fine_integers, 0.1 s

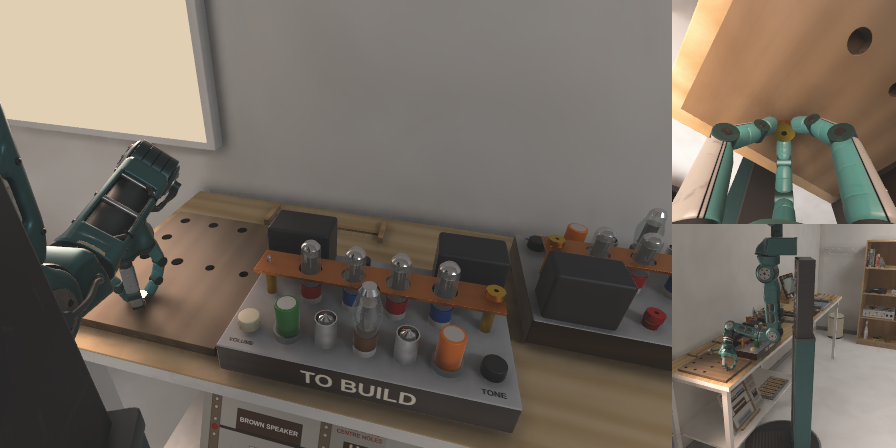R 321 4 34, 0 0 -100, -29 -96 0, 18, tips 0 -17 152, 16 9 151, -15 9 151. Base. Camera -251 -203 497, 83 -19 -52, -21 -98 2
32052,364,3374,31064,-4583,31,1829,0,-1689,15187,1554,897,15147,-1515,875,15124,0,0,0

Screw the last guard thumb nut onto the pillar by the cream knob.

32048,313,4284,31054,-4650,35,361,0,-62,14344,-431,-236,13957,340,-191,14007,9,0,2
